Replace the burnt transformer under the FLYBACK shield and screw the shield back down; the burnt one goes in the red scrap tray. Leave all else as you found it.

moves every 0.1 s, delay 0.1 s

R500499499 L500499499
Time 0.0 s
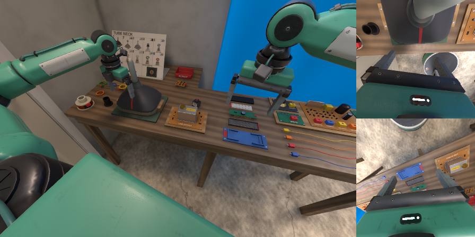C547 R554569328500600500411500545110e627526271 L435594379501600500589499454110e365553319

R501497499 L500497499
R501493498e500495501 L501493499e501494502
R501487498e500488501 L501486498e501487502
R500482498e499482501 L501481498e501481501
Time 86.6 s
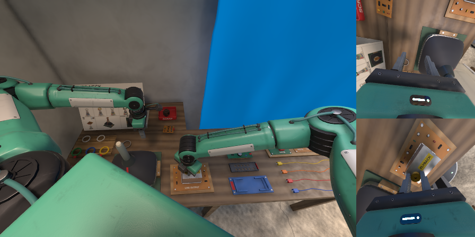C547 R510658312500600500567500426026e593561298 L458635352500600500505500400051e371558326

R500499499501562501500e504512497
R499499499501561501500
R499499499501561501500
R499499499501561501500
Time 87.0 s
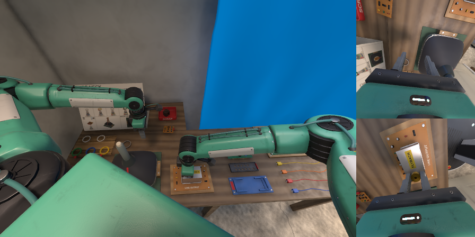C547 R510658312500600500484500401026e595567297 L458635352500600500505500400051e371558326

R500499499501561501500e503515496
R500499499501562500500
R500500500501561500500
R500500500501561501500e504518494
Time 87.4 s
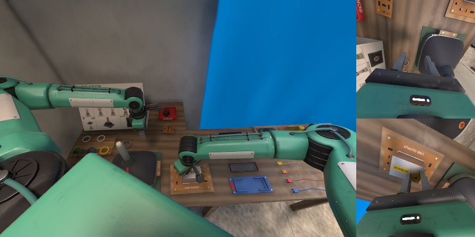C547 R510658311500600500413500451026e597574295 L458635352500600500505500400051e371558326

R500500500501562501500
R500500500501562500500
R501500500500561500500e503521492
R501500500501561501500
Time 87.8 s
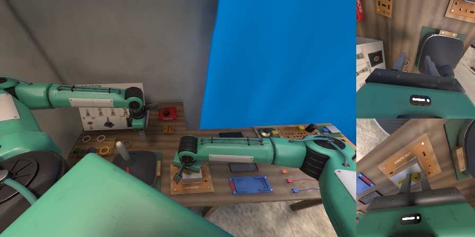C547 R510658312500600500407500538026e598582293 L458635352500600500505500400051e371558326

R501500500501558500500e502519492
R501500500501543500500
R501500499501525500510
R502500499500511500500
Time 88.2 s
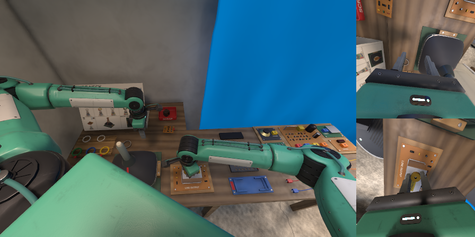C547 R510658312500600500455500589026e599590289 L458635352500600500505500400051e371558326

R501499499
hold
R500499499501495500500
R500499499501475500500e499489505
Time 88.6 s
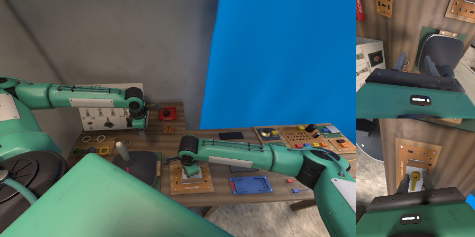C547 R510658312500600500460500591036e599591289 L458635352500600500505500400051e371558326

R500499498500453500500
R500499499500442500500e498479509
R500499499500440500500
R500499499500440500500
